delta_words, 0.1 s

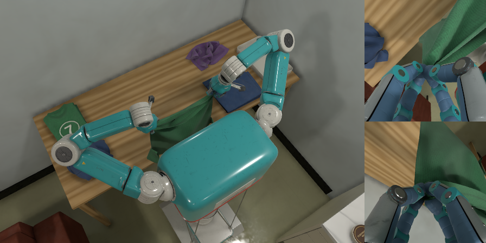R 134 1058 706, -25 96 13, -83 -15 -53, 1, tips 0 -5 123, 5 0 124, 0 9 116, -10 0 123. L -137 1058 543, 0 96 28, 85 -15 50, 0, tips 0 5 115, 2 0 121, 0 -6 125, -10 0 124. Base. Camera 2351, 0 88 47, 100 0 0

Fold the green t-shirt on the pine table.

R right 0 close 1t500533469i458500448m500475478r544500453 L right 0 tipaway 0t500486488i464500457m500544447r546500448 B500500500
